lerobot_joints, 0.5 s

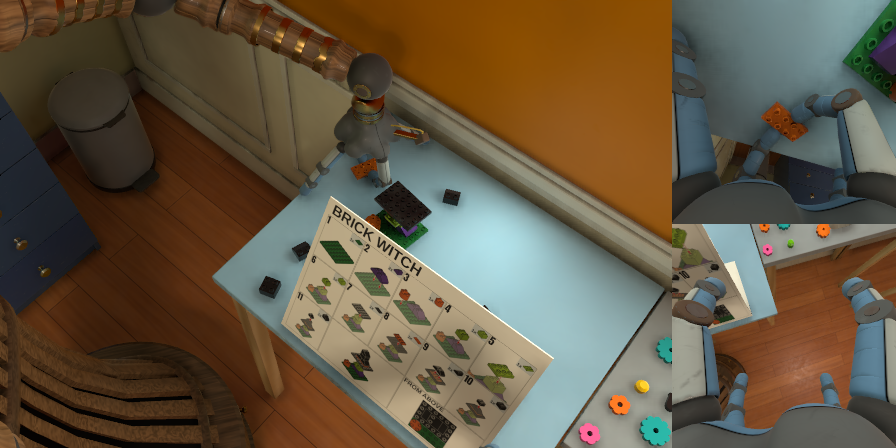R joints 26 16 0 122 19 -112 101, 645 -416 237, 49 9 -87, -36 -89 -29, 195, tips 0 -110 179, 109 0 179, 0 109 179, -109 0 179. L joints 55 62 -102 83 63 -76 138, 690 345 0, 0 0 -100, 24 -97 0, 29, tips 0 27 163, 142 0 161, 0 -22 163, -146 0 158. Torso joints 424. Base. Camera 460 -470 1198, 10 50 -86, 97 -22 -2
{"right_j1.pos": 25.6, "right_j2.pos": 16.1, "right_j3.pos": -0.1, "right_j4.pos": 122.2, "right_j5.pos": 18.6, "right_j6.pos": -112.3, "right_j7.pos": 101.2, "right_grip.pos": 100, "right_thumb_x.pos": 0.0, "right_thumb_y.pos": -109.6, "right_thumb_z.pos": 178.9, "right_index_x.pos": 109.4, "right_index_y.pos": 0.0, "right_index_z.pos": 179.0, "right_middle_x.pos": 0.0, "right_middle_y.pos": 109.4, "right_middle_z.pos": 179.0, "right_ring_x.pos": -109.4, "right_ring_y.pos": 0.0, "right_ring_z.pos": 179.0, "left_j1.pos": 54.9, "left_j2.pos": 62.0, "left_j3.pos": -102.1, "left_j4.pos": 82.8, "left_j5.pos": 62.7, "left_j6.pos": -75.7, "left_j7.pos": 138.3, "left_grip.pos": 15, "left_thumb_x.pos": 0.0, "left_thumb_y.pos": 26.8, "left_thumb_z.pos": 162.7, "left_index_x.pos": 142.2, "left_index_y.pos": 0.1, "left_index_z.pos": 161.0, "left_middle_x.pos": 0.3, "left_middle_y.pos": -21.7, "left_middle_z.pos": 162.7, "left_ring_x.pos": -145.5, "left_ring_y.pos": 0.0, "left_ring_z.pos": 157.6, "t1.pos": 424.2, "forward.pos": 0.0, "left.pos": 0.0, "turn_left.pos": 0.0}

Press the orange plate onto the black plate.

{"right_j1.pos": 25.6, "right_j2.pos": 16.1, "right_j3.pos": -0.1, "right_j4.pos": 122.3, "right_j5.pos": 18.6, "right_j6.pos": -112.3, "right_j7.pos": 101.2, "right_grip.pos": 100, "right_thumb_x.pos": 0.0, "right_thumb_y.pos": -109.6, "right_thumb_z.pos": 178.9, "right_index_x.pos": 109.4, "right_index_y.pos": 0.0, "right_index_z.pos": 179.0, "right_middle_x.pos": 0.0, "right_middle_y.pos": 109.4, "right_middle_z.pos": 179.0, "right_ring_x.pos": -109.4, "right_ring_y.pos": 0.0, "right_ring_z.pos": 179.0, "left_j1.pos": 55.2, "left_j2.pos": 62.3, "left_j3.pos": -101.7, "left_j4.pos": 83.7, "left_j5.pos": 62.8, "left_j6.pos": -76.4, "left_j7.pos": 138.6, "left_grip.pos": 5, "left_thumb_x.pos": 0.0, "left_thumb_y.pos": 21.5, "left_thumb_z.pos": 160.1, "left_index_x.pos": 142.2, "left_index_y.pos": 0.1, "left_index_z.pos": 160.0, "left_middle_x.pos": 0.3, "left_middle_y.pos": -14.5, "left_middle_z.pos": 159.1, "left_ring_x.pos": -139.1, "left_ring_y.pos": 0.0, "left_ring_z.pos": 163.1, "t1.pos": 424.1, "forward.pos": 0.0, "left.pos": -0.1, "turn_left.pos": 0.0}
